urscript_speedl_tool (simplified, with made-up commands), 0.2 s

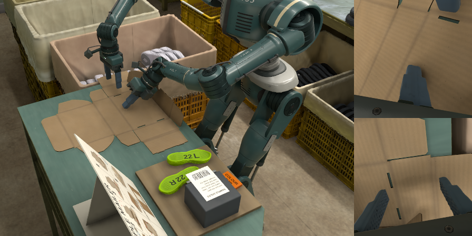R -235 921 1387, 4 100 -7, -56 8 83, 80. L -174 948 1264, -66 74 -12, 56 59 59, 0. Base. Camera 966, 1 62 78, 100 -2 0

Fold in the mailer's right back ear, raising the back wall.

right: speedl(in_tool([0.208, -0.019, 0.032, -0.09, -0.03, 0.00]), a=5)
right: rq_move(69)
left: speedl(in_tool([0.000, 0.000, 0.000, 0.00, 0.00, 0.00]), a=5)
left: rq_move(254)
set_base([0.000, 0.000, 0.00])
